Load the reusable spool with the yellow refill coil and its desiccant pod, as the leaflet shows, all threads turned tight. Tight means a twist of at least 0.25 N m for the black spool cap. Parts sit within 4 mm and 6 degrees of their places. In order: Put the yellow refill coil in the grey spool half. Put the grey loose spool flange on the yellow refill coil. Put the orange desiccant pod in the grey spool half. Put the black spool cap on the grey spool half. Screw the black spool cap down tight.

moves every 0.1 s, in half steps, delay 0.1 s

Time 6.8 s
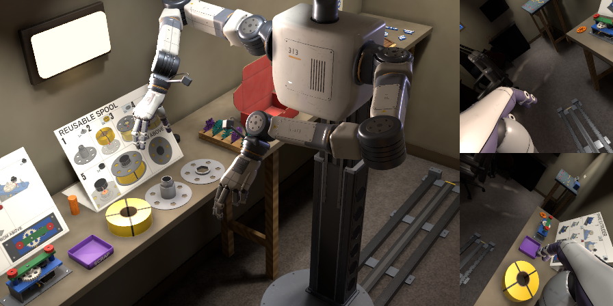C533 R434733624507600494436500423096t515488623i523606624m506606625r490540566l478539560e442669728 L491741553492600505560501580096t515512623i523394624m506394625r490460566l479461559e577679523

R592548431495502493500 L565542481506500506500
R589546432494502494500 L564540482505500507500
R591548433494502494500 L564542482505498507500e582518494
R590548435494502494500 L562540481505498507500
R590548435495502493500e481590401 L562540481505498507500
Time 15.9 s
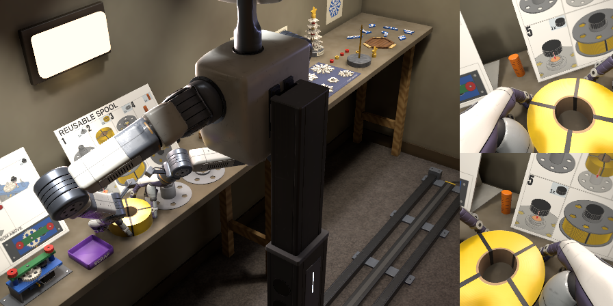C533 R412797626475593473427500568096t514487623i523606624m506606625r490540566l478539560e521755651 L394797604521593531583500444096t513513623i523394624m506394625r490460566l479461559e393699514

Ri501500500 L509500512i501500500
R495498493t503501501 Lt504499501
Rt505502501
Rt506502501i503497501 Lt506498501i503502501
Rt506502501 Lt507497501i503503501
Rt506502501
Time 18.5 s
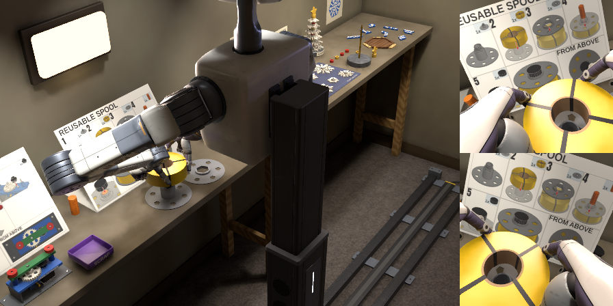C533 R439776661475593473427500568096t515486622i524605624m506606625r490540566l478539560e549748677 L422775640521593531583500444096t515515622i523395624m506394625r490460566l479461559e385707547

Rt508505501
Rt507505501 Lt508491502i502513503
Rt505505501 Li502514503
Rt504506501 Lt507492502
R498504492t503506501 L508504507t507493501
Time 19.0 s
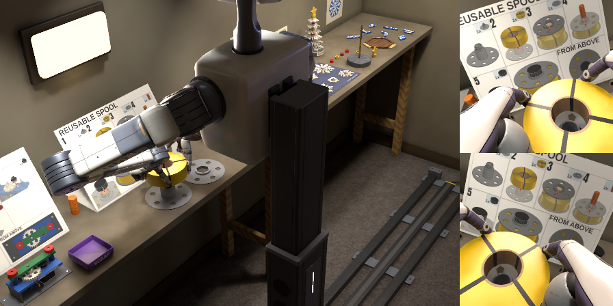C533 R439776661475593473427500568096t514486622i524605624m506606625r490540566l478539560e549748677 L422776640521593531583500444096t515514622i523396624m506394625r490460566l479461559e385707547

R499518490 L506518506t506494501
R499530490t506505501 L507530504t507495501
R499534490t503505501 L507532504t503494501
R498530492t505505501 L507530504t501494501
R498528492t506505502 L506528506t500493501
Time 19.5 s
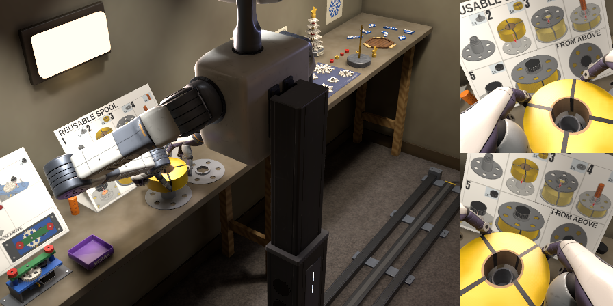C533 R439782661475593473427500569096t512486621i523603625m506606625r490540566l478539560e551748675 L423782639521593531583500445096t513514621i523397625m506394625r490460566l479461559e387710547

R498526492t506505502 L506526506t501494501i502513503e505510512
R498526492t501507502i502489503 L506524506t506495501
R498530492t505507502 L506528506t508495502
R498534492 L506534506t508495502i503512503
R498536492t505507503i502490502 L508536507
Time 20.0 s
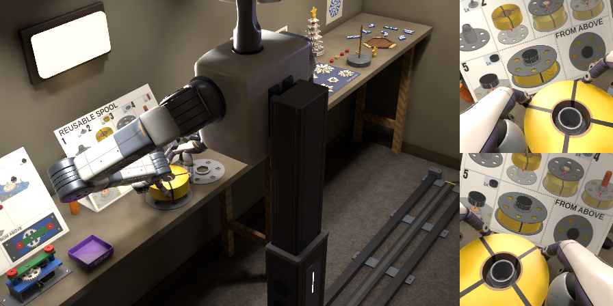C533 R439790661475593473427500569096t512484620i523601626m506606625r490540566l478539560e552748673 L422790639521593531583500445096t512516620i523400626m506394625r490460566l479461559e389714548

R496532491t507508503 L509534505i503509502
R496526491t505508503 L508526507t505492503
R496520491t507508503i503492502 L508520507t502492503i503508502
R496512491t506508503 L508512507t506492503e501504512
Rt505508503 Lt507492503
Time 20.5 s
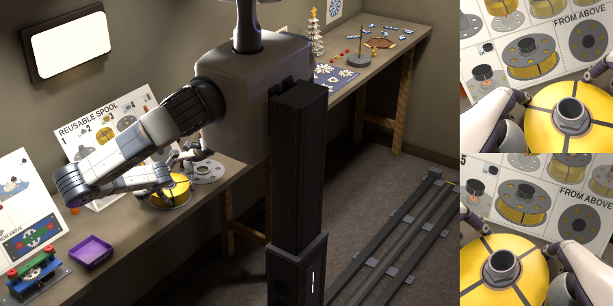C533 R439796661474593473427500568096t512484620i523601626m506606625r490540566l478539560e552749671 L422796639521593531583500445096t511516620i524399626m506394625r490460566l479461559e391717548

Rt507508503
Rt506508502 Lt507493502i502508501
Rt504508503 Lt506493502
Rt506508503i502491502 Lt505492502i502507501
Rt502508503 Lt506493503i502510503
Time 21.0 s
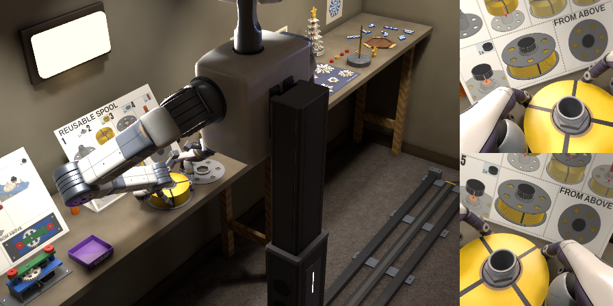C533 R439796661474593473427500569096t512484620i524601626m506606625r490540566l478539560e552749671 L423796639521593531583500445096t512515620i524399625m506394625r490460566l479461559e390716549

Rt506508503 Lt505493503i501511503
R501502498 L501500498i501510502
R512500511 L491498484t507492503
R520492522501496498500t504508503e517482532 L480488473497502501500t505492503i502508502
R525476529505492496500t504506502 L477470467495502502500t500493502i501506501
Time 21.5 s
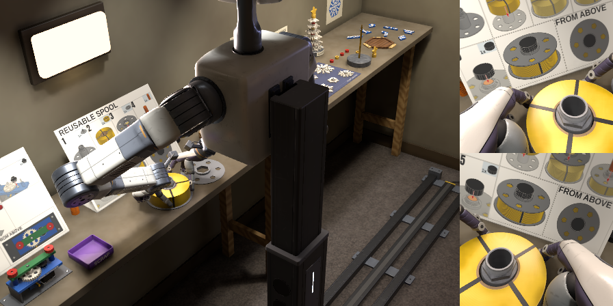C533 R441796662475593472426500568096t516489622i525596627m506606625r490540566l478539560e554748674 L421796637521593531583500444096t517511622i525405627m506394625r490460566l479461559e390715546

R524460531513486493500t503501501i500497500 L466450466490502506500t499496503i499497500m500512500
R522448530519478490500t501497500i499509498 L447434464485504510500t499499501i498493498e472434467
R525448534523474487500t497514501i498496498m500488500 L424434464483504514500t500500501i499493498m500512500e471422469
R531460544524470486500 L404448464481504515500i499494498m500512500e474420468
R538476552524470486500m500488500 L394462465482504513500i500493498m500512500e482428465
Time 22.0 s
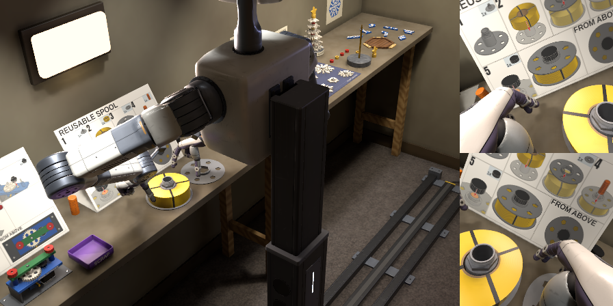C533 R448786671487598483416498554077t516501625i524590626m506597625r490540566l478539560e556740688 L406782628514597520581500442087t515508624i524402627m506409625r490460566l479461559e384700538

R542486557523470487500m500495500 L390468468482506513500m500512500e488436468
R543490555523472487500m500495500 L386466468482504513500t500493502i500499500m500501500e491438470
R540492551520474488500m500496500 L387468469481504515500t500477502i500510502m500505498r500499498l500500498e493442476
R529494538516480491500 L388472480483504514500t500491500i500509500m500504500r500499500l500500501
R517498523 L385480499485504510500t500497498i500508499r500500501l500500501
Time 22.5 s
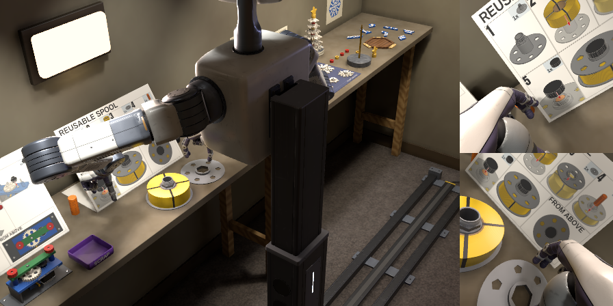C533 R458783684499600499406499533069t515505624i524588626m506589625r490540566l478539560e561727700 L379775620503600505579500439063t515492627i523406627m506421624r490460565l479461558e382686532

L395488518490502506500t500501498i500505498r500500501
L411496534t500494499i500509499
L442500532t500490500i500512500e490494540
L472502519t500495500i500503500m500503499
Lt501482498i500508500m500509498r500500498l500500498
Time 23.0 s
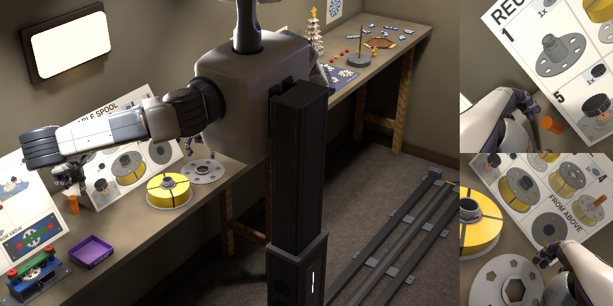C533 R459783685499600501405499532069t515505624i524588626m506589625r490540566l478539560e562727700 L360774626501600500578499438051t515487625i523418625m506423625r490460566l479461560e379682539

R500498500 Lt500497500i500504500m501500500r500501500l501500500
Lt500494499i500505500m500501500r500500499
R500504500t500502500 L500502500t499505500i500501500m500495501r500500501l500500501
R500526500t500507500i500497500m500497500r500500499l501500499 L491514509499500502500
R499548497t500501500i500501500m500499500 L481526515
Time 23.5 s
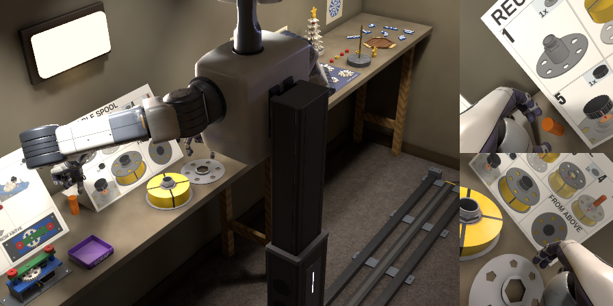C533 R459784685499600501405499532066t515507624i523588626m506588625r490540566l479539560e562727700 L360774626501600500578500438044t515482624i523423625m506424625r490460566l479461560e379683539

R499560497t500508500i500496500m500496499r500500499 L476536519
R499558497t500498500i500499500m500499500r500500501 L477542517t500497500i500504500m500503500
R500546500i500499500 L487542511t501491499m500504499r500500499l501500499
R501536498 L494538503t500497500m500503500r500499500l501500500
R500524500m500501500 L498528499t501489499i500505499m500505499r500500499l500500499
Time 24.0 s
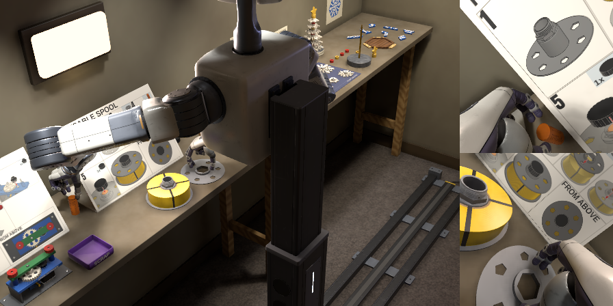C533 R458797685499600500405499532063t515508624i524586626m506586625r490540567l479539559e561731696 L356784629500600500578500438036t516478623i523427625m506427625r490460566l479461559e379688545

R500520500 L501520498t499502501i501500500m500500501r500500501l500500501
R500512500 L500510500
Li500498501
hold
Lt500501500
hold
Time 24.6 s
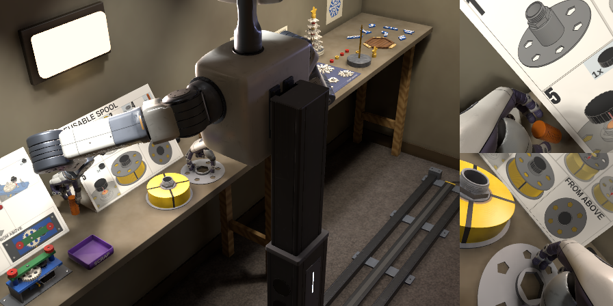C533 R458798684499600500405499532065t515506624i524586626m506586625r490540567l479539559e561732695 L356786629500600500578500438038t515480624i524427626m506427626r490460566l479461560e380690546

Rt500504500m500499500r500500499 L499500502t500496499i500503499m500502499r500500499l500500499
R502512501t500508500i500497500m500497500r500500498l500500499 L498502504t501492499i500505499m500504499r500500498l500500498
Rt501513500i500495500m500495500r500500497l500500497 L497502505t500490500i500512500m500511500r500500499l501500500
Rt501514500i500494500m500494500r500500497 Lt500499500i500501500m500501500
Rt501514500i500494500m500495500r500500497l501500497 Lt500495499i500503499m500503499r500500499l500500499
Rt501513499i500494499m500495499r500500497 Lt501490497i499502498m500503498r500500497l500500497
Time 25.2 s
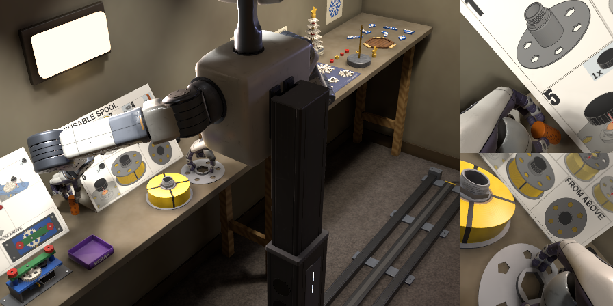C533 R458798684499600500405499532054t515513624i524581626m506581625r490540563l479539556e561732695 L356786629500600500578500438025t515473624i524433625m506432625r490460565l479461559e380690546

R501506503t501512499i500494499m500495499r500500497l501501498 L497494501t501489498i499506499m500506499
R503492504t501512499m500494499r500500497l500501498 L500482500r500500497l501499497e497484496
R502468501m500493499l500500498 L505468496t500492498r500500497e497476489
R500442500i499495500r500501497l500500498 L514458491l501499498e497472480
R497420494l500501498 L524448481m500506498r500500497l500500498e499470468
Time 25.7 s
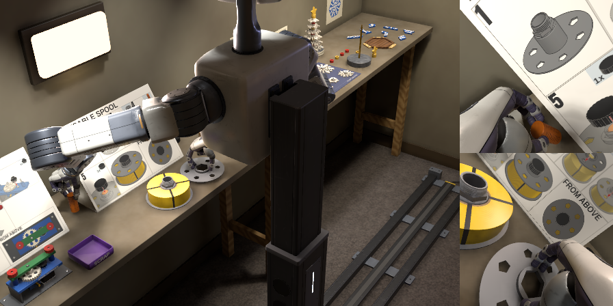C533 R458793684500600500405499532050t515515624i524580625m506580625r490540559l479540553e562730697 L357782629500600500578500438021t515471624i523435625m506433625r490460561l479460555e379687544

R491402488 L536434472
R473410465500506500500 L546432473501502498500r500499497l500500498
R452440438500518500500r500501499l500501499e432550475 L556440480501506498500
R434476412498528499500 L562456495500514500500
R424494405500530500500 L567472507500524500500t500491498i500503499m500505498r499499499l500499499
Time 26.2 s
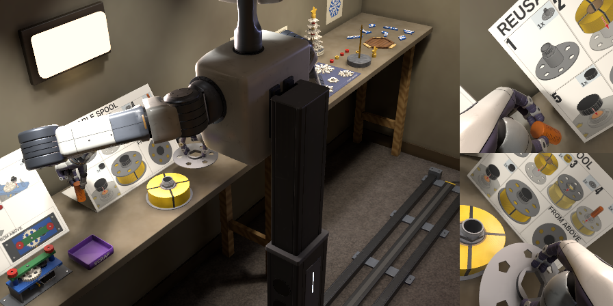C533 R451777674499600500409499541050t515514624i523579625m506580625r490541557l478542551e551736694 L368767624500600501576500435021t515471624i523436625m506434625r490459557l479460552e380680534

R423504402500528500500t500512498r499501499 L569486519498532499500
R425506403500528500500 L574496526498534499500e495496518
R434506412500524500500 L572498530500534500500r500498499l500499499e494496524
R444506427500520500500 L566500529501530498500e494496524
R463504451503514499500 L544500519501522498500
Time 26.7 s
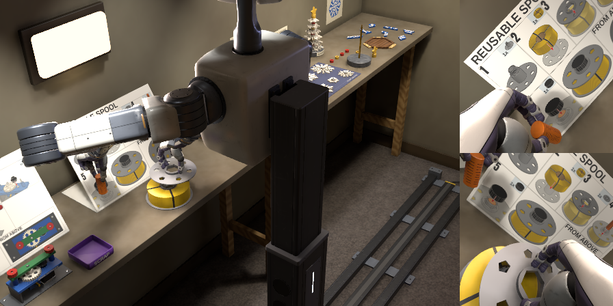C533 R434778653499600500420499560050t515515624i523579625m506580625r490542556l478542551e527751673 L385765629500600500556500417021t515471624i524436625m506434625r490457556l478458551e379679537

L524500511
R495500493500502500500
hold
hold
R503506499
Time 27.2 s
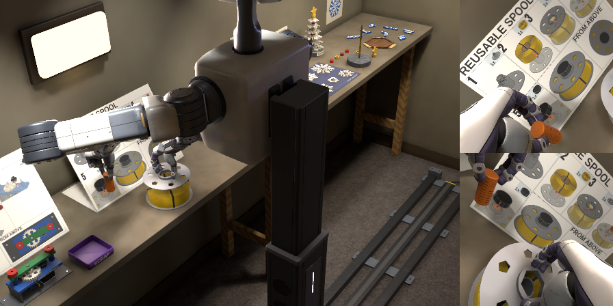C533 R431778649500600501422499563050t515515624i523579625m506580625r490542556l478542551e524751669 L388765631501600500552500415021t515471624i524436625m506434625r490457556l478458551e379679538

R504512497500498500500
R504520497
R501522498
R500522500e504500505
R500520500
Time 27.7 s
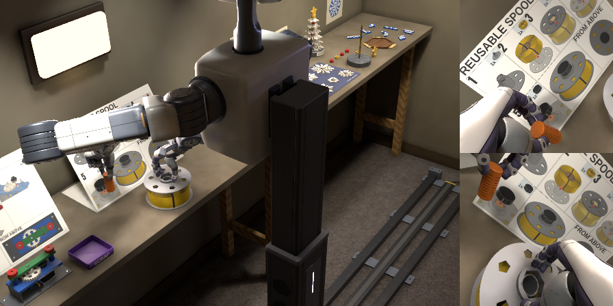C533 R432782649500600501421499562050t515515624i523579625m506580625r490542556l478542551e525752669 L388765631501600500552500415021t515471624i524436625m506434625r490457556l478458551e379679538

R499518502
R500516500t499512499i500495500r500501500
R500516500
R501514498
R500510500
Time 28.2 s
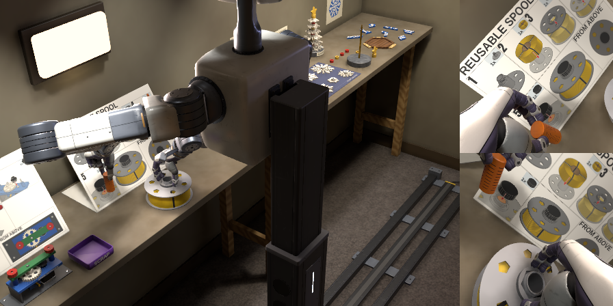C533 R432786649500600501421499562050t514515624i524579626m506580625r490543556l478542551e526752669 L388765631501600500552500415021t515471624i524436625m506434625r490457556l478458551e379679538

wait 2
Rt500506500i500498500m500497500
R500500500t499500500i500500501m500499500
Rt500498500i500502500m500502500
R500496500t500496500i500504500m500504500
R502492501t500489500i500511499m500511500r500499502l500499501
R500484500t501479499i500521499m500520500r500499504l501497503
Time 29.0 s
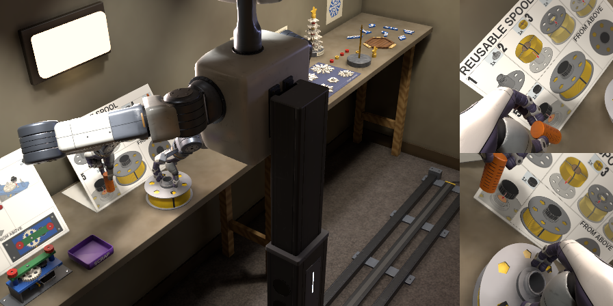C533 R432786649500600501421499562061t514509625i524585626m506585625r490542557l478542551e526752669 L388765631501600500552500415021t515471624i524436625m506434625r490457556l478458551e379679538

R502466501t501483500i500517500m500516500l500499504
R503448506t501501500i500497499m500496499r500498508l501499508
R516442534498494499500t501512500m500489500
R530450566498488499500t500510500i500491499m500490500r500499505e531478564
R544466592500482500500t500501499i500497500l500500501e557466588
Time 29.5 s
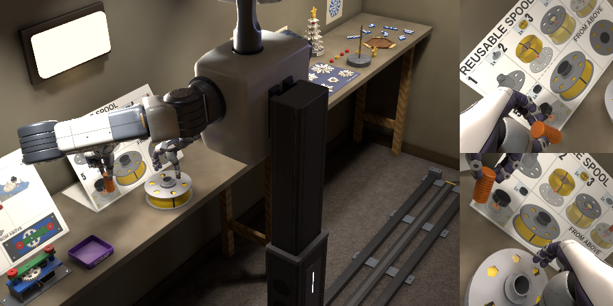C533 R434775654500600500419500559069t515505625i524589625m506589625r490540566l479539560e528750675 L388765630501600500552500415021t515471624i524436625m506434625r490457556l478458551e379679538

R549480603500480500500t499500500i500498500e575456593 L501500503499500502500
R552490605500478500500t500505500i500495500m500497499r500500499l500500499e585446587
R551492603500480500500t500503500i500499500m500499500r500500499e586438580 L505500503
R551490603500480500500t501507500i500497500m500497500r500500498l501500499 L525500509
R549490603500480500500t500499500i500502500m500501500r500500501l501500500 L552498521
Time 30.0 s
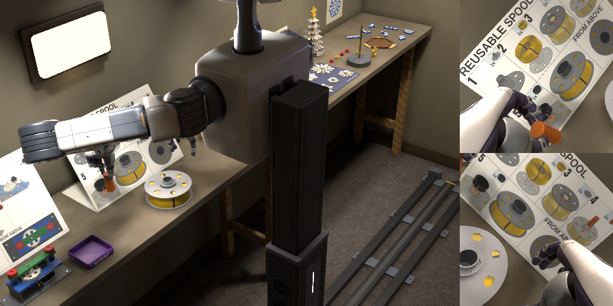C533 R447772679500600500410500544063t515508625i524586625m506586625r490540565l479539559e547737695 L389765631500600500552500415021t515471624i524436625m506434625r490457556l478458551e379680539

R545492606500480500500 L580498534
R541498609500478500500l500500501 L594498541e494524570
R528502613500476500500 L603498544e497528585
R512508613500478500500 L603498544e503530592
R488516611500484500500 L600500542m500506498e507532592
